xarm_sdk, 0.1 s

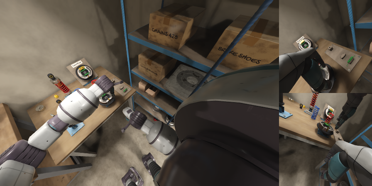R 394 -132 766, 1 0 -100, 99 -10 1, 19, tips 21 30 153, 23 85 155, 9 54 93. L 627 -120 869, -5 -1 -100, -100 8 5, 34, tips 21 -21 154, 21 -95 155, 9 -55 92. Base. Camera 125 -42 1506, 46 -34 -82, -59 -81 0
right.set_servo_cartesian([394.4, -132.2, 765.7, 179.4, 0.0, 84.2])
right.set_gripper_position(136)
right.move_thumb(21.3, 30.3, 152.8)
right.move_index(22.6, 85.4, 154.9)
right.move_middle(8.6, 54.1, 93.2)
left.set_servo_cartesian([627.5, -120.3, 869.0, 177.4, -0.6, -94.8])
left.set_gripper_position(241)
left.move_thumb(20.9, -20.7, 153.5)
left.move_index(21.3, -94.9, 154.7)
left.move_middle(9.0, -54.7, 92.5)
base.move(0.0, 0.0, 0.0)

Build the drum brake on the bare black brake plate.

right.set_servo_cartesian([394.6, -132.5, 765.9, 179.4, -0.1, 84.2])
right.set_gripper_position(137)
right.move_thumb(21.2, 30.4, 152.8)
right.move_index(23.2, 85.2, 154.9)
right.move_middle(8.6, 54.1, 93.3)
left.set_servo_cartesian([637.1, -155.5, 863.1, 175.8, -3.2, -112.3])
left.set_gripper_position(242)
left.move_thumb(20.7, -21.1, 153.4)
left.move_index(21.9, -95.6, 154.8)
left.move_middle(9.0, -54.7, 92.6)
base.move(0.2, -0.1, 0.0)
